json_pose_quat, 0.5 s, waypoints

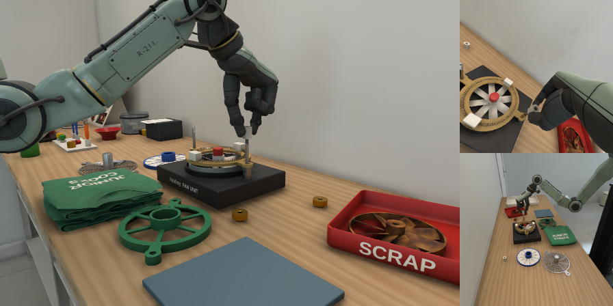R 629 -272 155, 0 0 -100, 98 -18 0, 5, tips 20 39 148, 21 73 150, 8 54 76, -14 51 68. Base. Camera 81 -676 269, 75 62 -24, 63 -77 -2
{"arm": {"position": [0.629, -0.272, 0.155], "rotation": [0.000, -0.769, -0.639, 0.000], "gripper": 0.005, "thumb": [0.020, 0.039, 0.148], "index": [0.021, 0.073, 0.150], "middle": [0.008, 0.054, 0.076], "ring": [-0.014, 0.051, 0.068]}, "base": [0.000, 0.000, 0.000]}

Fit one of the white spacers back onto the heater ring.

{"arm": {"position": [0.629, -0.271, 0.144], "rotation": [0.002, -0.769, -0.639, 0.000], "gripper": 0.000, "thumb": [0.020, 0.046, 0.146], "index": [0.022, 0.067, 0.148], "middle": [0.008, 0.053, 0.076], "ring": [-0.014, 0.052, 0.068]}}
